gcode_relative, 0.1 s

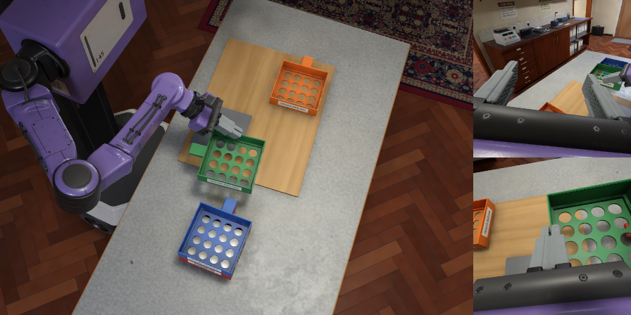R 509 -51 933, 81 14 -57, 17 -99 0, 2. L 460 288 1146, 74 -67 -7, -66 -70 -28, 94. Base. Camera 762 -656 2101, -17 41 -89, 90 43 3

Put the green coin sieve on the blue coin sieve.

T1 G91 G1 X6.0 Y-10.5 Z0.3 A0.2 B0.4 C-4.1 S0.2
